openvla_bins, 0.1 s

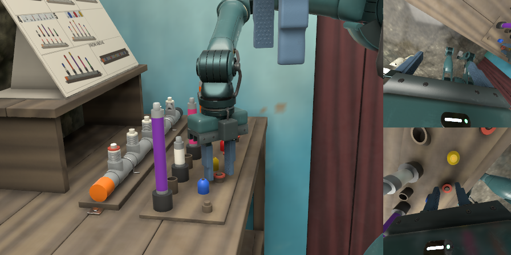R 55 87 849, 4 95 29, 87 -18 46, 38. L 79 -81 400, 4 96 29, -2 -29 96, 110. Base. Camera 365, -4 -96 -29

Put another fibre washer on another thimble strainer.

128 128 128 128 128 128 50 128 128 128 128 128 128 255 128 128 128
